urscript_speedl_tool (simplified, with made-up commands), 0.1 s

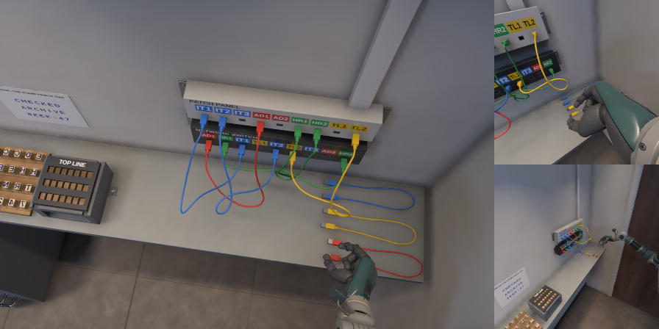R 196 1034 215, -42 67 62, 81 -3 58, 14, tips 15 26 124, 16 67 125, 6 43 75, -10 41 66, -21 39 60. Base. Camera 2076, 0 93 38, 100 0 0

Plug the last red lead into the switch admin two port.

speedl(in_tool([-0.140, 0.090, 0.070, 0.43, -0.07, -0.49]), a=5)
rq_move(217)
set_thumb([0.000, 0.000, 0.000])
set_index([0.000, 0.000, 0.000])
set_middle([0.000, 0.000, 0.000])
set_ring([0.000, 0.000, 0.000])
set_little([0.000, 0.000, 0.000])
set_base([0.000, 0.000, 0.00])
